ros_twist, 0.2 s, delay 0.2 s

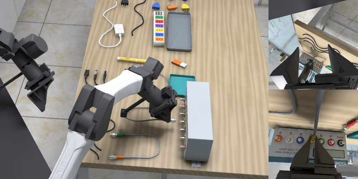R 592 -115 51, 60 -39 -70, 56 83 1, 10. L 230 112 96, 31 -61 -73, 31 79 -53, 75. Camera -42 -908 1210, 37 60 -71, 86 -51 2

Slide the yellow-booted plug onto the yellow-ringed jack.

right_twist: {linear: {x: 0.009, y: -0.022, z: -0.002}, angular: {x: -0.02, y: 0.03, z: 0.00}}
right_gripper: {position: 0.000}
left_twist: {linear: {x: 0.000, y: 0.000, z: 0.000}, angular: {x: 0.00, y: 0.00, z: 0.00}}
left_gripper: {position: 0.075}
